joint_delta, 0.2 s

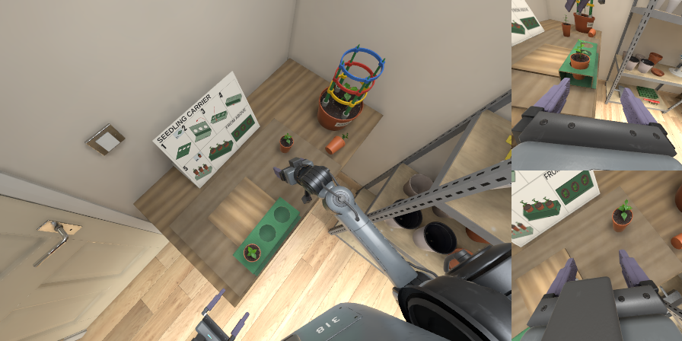R joints -21 13 -2 114 -8 -55 20, 437 -276 190, 61 -1 -80, -3 -100 0, 80. L joints 20 47 -128 92 53 21 -149, 117 104 122, 36 -89 -28, -93 -38 1, 94. Torso joints 771. Base. Head -28 69. Camera 210 -26 958, 32 -17 -93, -46 -89 0

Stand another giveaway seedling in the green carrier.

R562494531432491499516500 B500500500
